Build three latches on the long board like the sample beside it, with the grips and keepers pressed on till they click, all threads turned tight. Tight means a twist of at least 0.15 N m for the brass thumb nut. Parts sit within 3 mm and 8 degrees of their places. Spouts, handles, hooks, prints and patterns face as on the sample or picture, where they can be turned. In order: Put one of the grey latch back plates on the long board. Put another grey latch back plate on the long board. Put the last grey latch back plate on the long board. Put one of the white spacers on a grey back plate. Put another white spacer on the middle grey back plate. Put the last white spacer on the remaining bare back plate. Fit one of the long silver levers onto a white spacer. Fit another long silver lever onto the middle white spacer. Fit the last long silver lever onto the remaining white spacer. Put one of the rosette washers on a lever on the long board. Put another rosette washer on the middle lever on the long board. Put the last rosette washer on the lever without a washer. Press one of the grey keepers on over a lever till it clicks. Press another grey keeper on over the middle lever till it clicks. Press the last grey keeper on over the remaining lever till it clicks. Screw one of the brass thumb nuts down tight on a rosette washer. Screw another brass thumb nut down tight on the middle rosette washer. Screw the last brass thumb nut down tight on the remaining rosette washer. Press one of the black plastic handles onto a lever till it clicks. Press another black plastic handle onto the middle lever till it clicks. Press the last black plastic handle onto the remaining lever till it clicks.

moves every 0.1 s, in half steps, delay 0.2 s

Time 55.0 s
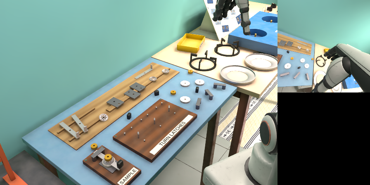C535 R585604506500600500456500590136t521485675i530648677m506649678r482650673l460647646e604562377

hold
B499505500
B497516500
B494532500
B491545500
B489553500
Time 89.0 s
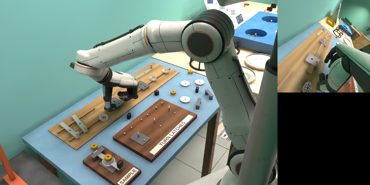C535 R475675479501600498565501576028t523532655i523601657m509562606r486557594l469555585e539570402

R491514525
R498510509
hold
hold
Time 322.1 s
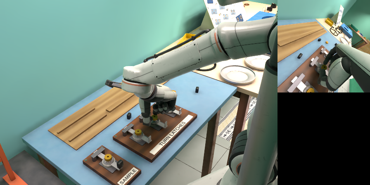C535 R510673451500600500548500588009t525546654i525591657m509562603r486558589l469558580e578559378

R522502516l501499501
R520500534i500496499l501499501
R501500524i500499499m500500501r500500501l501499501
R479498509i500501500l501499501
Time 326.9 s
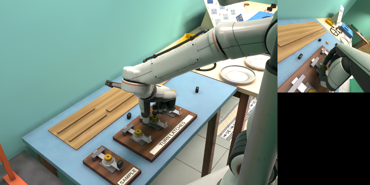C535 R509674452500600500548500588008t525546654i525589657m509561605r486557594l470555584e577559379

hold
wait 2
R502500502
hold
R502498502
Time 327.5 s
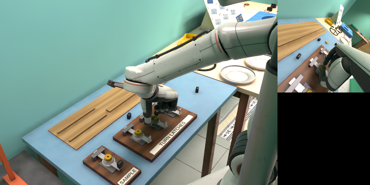C535 R510674452500600500548500588008t525546654i525588657m509561605r486557594l470555584e578559378

R502498502
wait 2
R506500488
R509500477
R513500475
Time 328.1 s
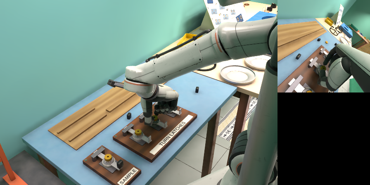C535 R510674452500600500548500588008t525545655i525588657m509561605r486557594l470555584e578559378

R514500480
R518500506i500497499
R522500532
R507500529i500499500
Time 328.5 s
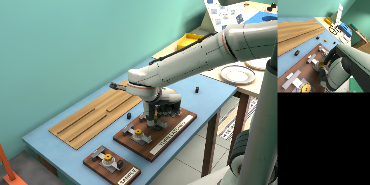C535 R513674448500600500548500588009t525545655i525589657m509561605r486557594l470555584e582559376

R486500511
R471500509
R469500517
R475500524t503503499
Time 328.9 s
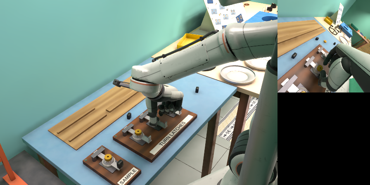C535 R514674452500600499548501588010t522543655i525588657m509561605r486557594l470555584e581559377

R484500520t503505499
R482500494
R480498467t500502500
R496498472t499499500
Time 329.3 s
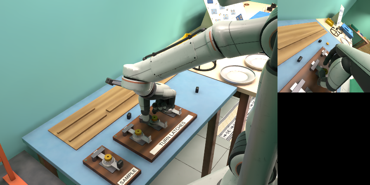C535 R508674456500600500548500588009t525545655i525588657m509561605r486557594l470555584e575559380

R518500490
R531502491
R537502482
R527502475500500502500
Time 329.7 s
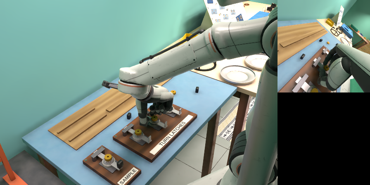C535 R507674452500600501548500588008t525546654i525589657m509561605r486557594l470555584e576559380

R520502479
R522500505i500495498
R523500532
R507500529
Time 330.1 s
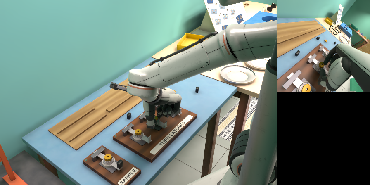C535 R513674448499600501548500588009t525546654i525590657m509561605r486557594l470555584e583559376

R486500509i500500501
R476500501i500501501
R475498499
Rt502502500
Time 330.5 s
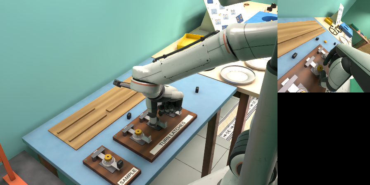C535 R514674452499600500548501588009t523543655i525587656m509561605r486557594l470555584e581559376

R496500501
hold
hold
R502496500t500499500i500497500
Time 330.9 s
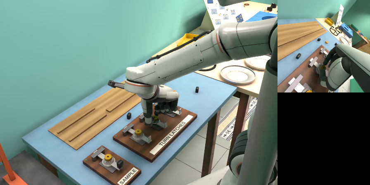C535 R510674452500600500548500588008t525546655i525588657m509561605r486557594l470555584e579559378

Ri501495500
R500496500500502500500i501494500
R500498500500504500500t500501500i500499499
R500500500500506500500t500504498i500496497m500500499r500500499l501500499
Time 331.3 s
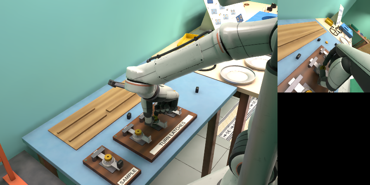C535 R511674452499600500548500588007t525545655i526585657m509561605r486557594l470555584e579559378

R502500500500508500500m500500497r500500497l501500498
R502500500500512500500t500504499r500500497l500501497
R502500498500514500500t500505499i501495498m500500497r500500497
R502500498500518500500l500500498
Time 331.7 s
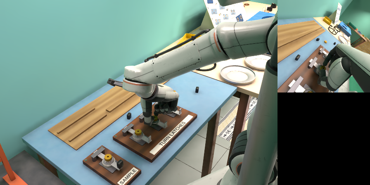C535 R510674452499600500553500585006t525546654i525584656m509562603r486557592l470556583e578559379

R502500498500520500500t501505498i501494497m500500498r500501498
R502500500498522498500t501506498i501493497m500500498r500501498l501500499
R500500500498522498500
R500500498500522500500t501507497i501492496m500501498r500500498l500501499
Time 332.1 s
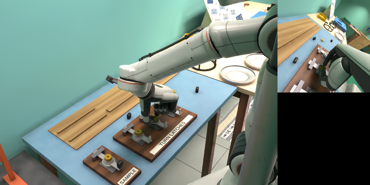C535 R510674452499600501564500577005t524547654i525585657m509562600r486558589l470556580e574559381

R502500498500522500500
R502500498500522500500t502508497i502491496l500500499
R502500498500522500500
R500500498500522500500t502509496i502490495m500500499r499501499l501500499
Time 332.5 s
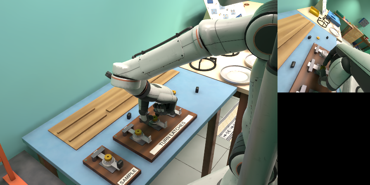C535 R510674452500600500576500565005t524547655i525585657m509563598r486558587l469557579e569559383

R500500500500522500500
R500500500500522500500t502510495i501488494m500500498r500501498l501501499
R500500500500522500500
R500500500500522500500t502512495i502487494l500500499
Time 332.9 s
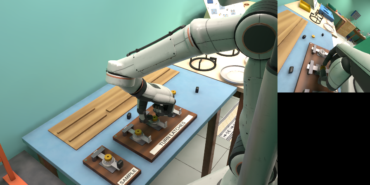C535 R510674452500600501586500552005t524547655i526585657m509563597r486559586l470557578e565560386

R500500498500522500500
R500500498500522500500t503513494i503486493m500500499r500500499l500500499
R502500498500522500500
R502500500500522500500t503514493i503485492m500500498r499501499l501501499
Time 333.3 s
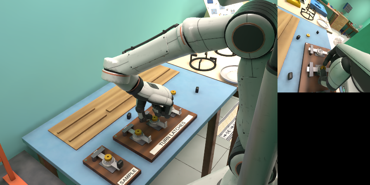C535 R510674452500600501593500537005t524547655i525585657m509563596r486559585l469557577e561560389

R500500500500522500500
R500500500500522500500
R500500500498522500500t503516492i502484491m500500499r500500498l500500499
R500500500498522500500
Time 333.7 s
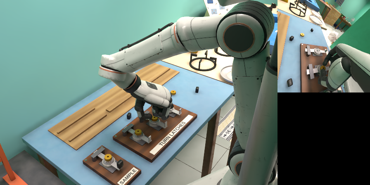C535 R510674452501600501598499521005t524547655i526585657m509563594r486560584l469558576e557561391

R500500500500522502500t503517492i502482491m500501499l501500499
R500500500500522502500
R500500498500522500500t504518491i504482490m500500499r500501499l501500499
R500500498500522500500
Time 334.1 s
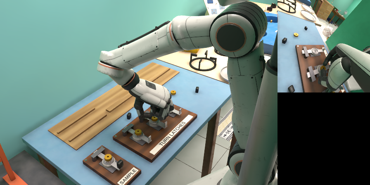C535 R510674452500600501600500505005t524547655i525585657m509563593r486559582l469558575e555562394

R500500500500522500500t504519490i504480489m500500498r500501499
R500500500500522500500
R500500500500522500500t504521489i502479488r500501499l500501499
R500500500500522500500
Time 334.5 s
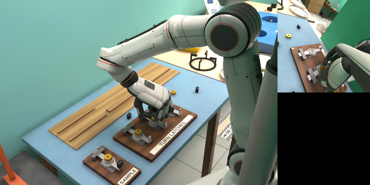C535 R510674452501600501599499489005t524547655i527585657m509563591r486560581l469558574e552563396

R500500500500522500500
R500500498500522502500t505522489m500501499r499500498l500500499
R500500498500522502500
hold
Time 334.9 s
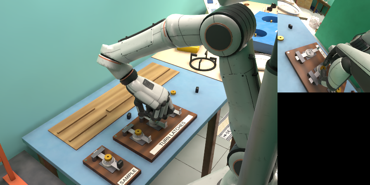C535 R510674452501600501596499473005t523547655i525585657m509563590r486561581l469559573e550564399

hold
R502498500
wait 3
Rt504519491i503481490r500501500
R500500500t502508496i501492496
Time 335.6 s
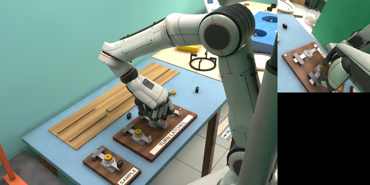C535 R510674452500600501594500466006t523547655i526585657m509564589r485560579l468559572e550565400

R500500498500502500500t500499500i501500500r500499500
Ri500501500r500499500
Rt500498500i500502500
Rt500497500i499503500
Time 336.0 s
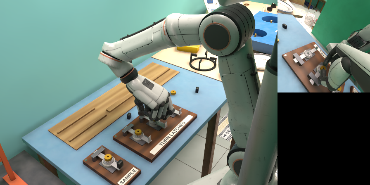C535 R510674452501600501594500465006t523547655i526585657m509564589r486560580l468559572e550565400

Ri500503500
Ri500502500m500499503r500499502l500499502
Rt501500500m500499508r500498506l501497504
Rm500499508r500499505l501498508
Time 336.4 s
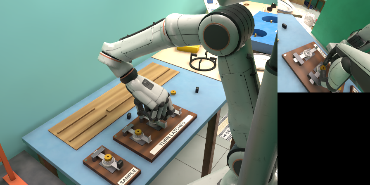C535 R510674452501600501594500465011t523545655i525588657m509564590r486560580l468559573e550565400

Rm499500508r500499509l501500505
Rm499499507l501500503
Rm500499506r500499506l501500502
Rm500500503r500500503l500500502
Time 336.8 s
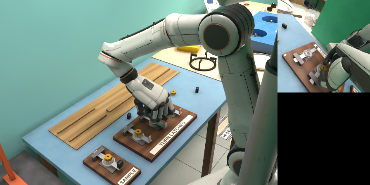C535 R510674452501600501594500465010t524545655i525589657m509563600r486558589l469557580e550565400

Rm500500502r500500502l500500502
Rt500501500i499499499l501499503
R502500500500488500500r500500501l501500502
R502500500500474500500i500499500l501499501
R502500500500468500500i500499500l500499501
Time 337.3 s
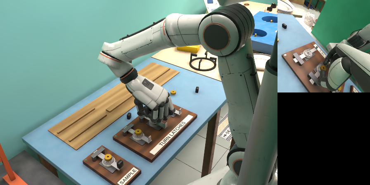C535 R510674452501600501594500465009t524545655i525589657m509562605r486557593l469556583e550565400

R504498499500466500500
R502498500500466500500
R504498499500466500500
R502498500500466500500
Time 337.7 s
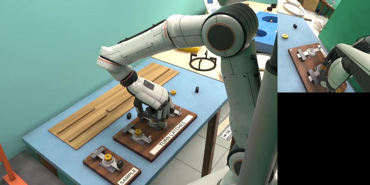C535 R510674452500600500599500486008t524545655i525589657m509562605r486557594l469555585e552564397

R502500500500466500500
R502500500500466500500
R502498500500466500500
R502498500500466502500
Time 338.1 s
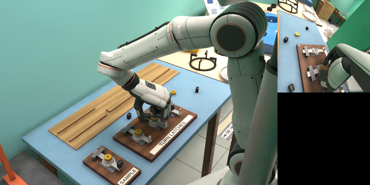C535 R510674452500600500599500513008t524545655i525589657m509562605r486557594l469555585e555562393

R502498500500468502500
R504498499502466500500
R502498500502466500500
R502498500500466500500
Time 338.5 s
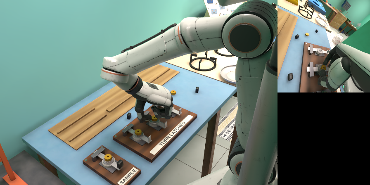C535 R510674452500600500593500538008t524545655i525589657m509562605r486557594l469555585e560560389

R502498502500468500500
R502498500500468500500
R502498500500468502500
R504498499500466502500
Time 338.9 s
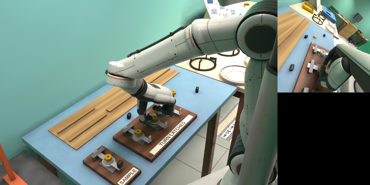C535 R510674452501600500580500560008t524545655i525589657m509562605r486557594l469555585e566559385

R504498499500466500500
R502498500500466500500
R500498502500468502500
R502500502500478502500
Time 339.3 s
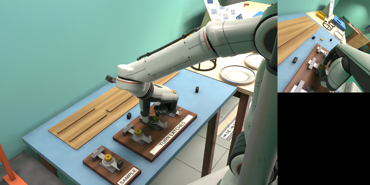C535 R510674452500600499562500579008t524545655i525589657m509562605r486557594l469555585e574559381

hold
hold
R500498500
hold
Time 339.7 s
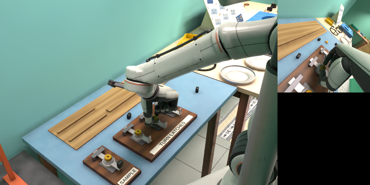C535 R511674452500600499548501588008t524545655i525589657m509562605r486557594l469555585e579559378

hold
Rt500501500i500498500
R502498502t500504500i500495500
R502498502500502500500i500495500
R502498502500504500500t500504500i501494500
R502500502500506500500t501503498i501495497r500500499l501500499
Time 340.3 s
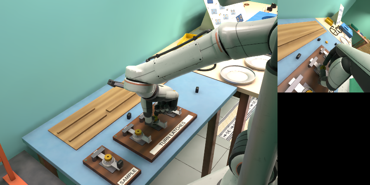C535 R510674452500600499548501588006t524547655i525586657m509562605r486557594l469555585e579559378

R502500500500508500500t502512494i503488493m500500496r500500496l501501497
R502500500500512500500t503520489i504482488l501501496
R500500500500514500500t503523488i504480488m500500495r500500496l501501496
R500500500500516500500t503524488i503479488m500500495r500500496l501501496
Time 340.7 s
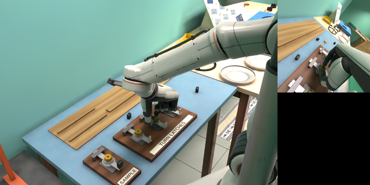C535 R511674452500600500553500585005t524547655i526584657m509562603r486557591l470556582e577559379

R498500502500520500500m500500496r500500496
R497500503500520500500m500500496r500501496l500501497
R498500502500520500500t506523488m500500496r500501496l500501497
R498500502500522500500m500500496r500501496l500501497
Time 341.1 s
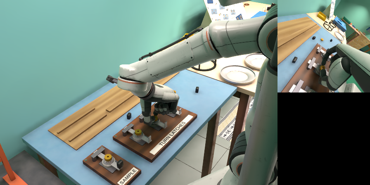C535 R511674452500600500564500577004t522548655i533583657m509562597r486557587l470557578e574559381

R498500502500522500500t508523488m500500496r499501496l500501497
R498500502500522500500
R498500502500522500500m500501497r499502498l500501498
R498500502498522500500
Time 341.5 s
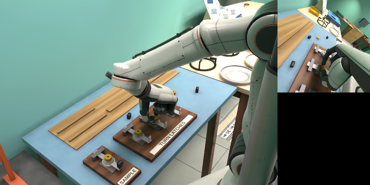C535 R511674452500600500575500566003t521548655i533583657m509562591r486558581l469559574e569559383

R498500502498524500500t509523488i497479488m500502499r500502499
R500500502500524500500
R500502502500524500500
R502502500500522500500t510523487i503479488r500501499
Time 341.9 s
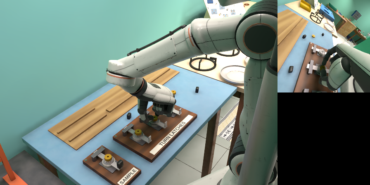C535 R510674452500600500585500552005t522548655i528584657m509564589r486560580l469559572e565559386

R502502500500522500500
R500502502500518500500
R499502506500510500500t507524487i497479487
R499502506498506500500
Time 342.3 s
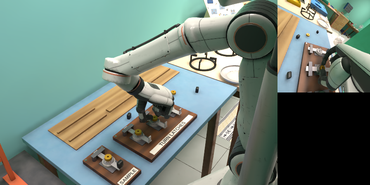C535 R511674451500600500593500538005t524548655i533584657m509564589r486561579l469559572e561560388

R498502509500506500500
R498502509500506500500t507524487i494479486
R498502509500508500500
R501502504498514500500
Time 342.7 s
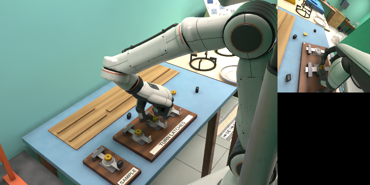C535 R511674451500600500595500532004t525548655i536583657m509564589r486561579l469559572e560561389

R502502500500518500500t511524487i502480489
R502502500500516500500
R502500500500498500500
hold
